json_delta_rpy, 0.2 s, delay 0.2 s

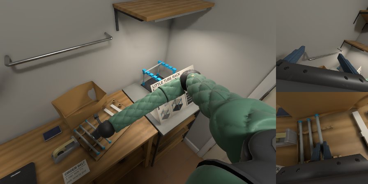R 606 63 56, 53 31 -79, 50 -86 -1, 11. L 620 333 679, 91 -40 -7, -39 -92 6, 110. Base. Head -22 45. Camera 137 -25 810, 65 -27 -71, -37 -93 1

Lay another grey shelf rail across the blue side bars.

{"right": {"position": {"x": 12.9, "y": -35.2, "z": 16.2}, "rotation": {"roll": 0.3, "pitch": -0.5, "yaw": -8.0}, "grip": 0.00}, "left": {"position": {"x": -0.4, "y": -0.7, "z": 0.3}}}
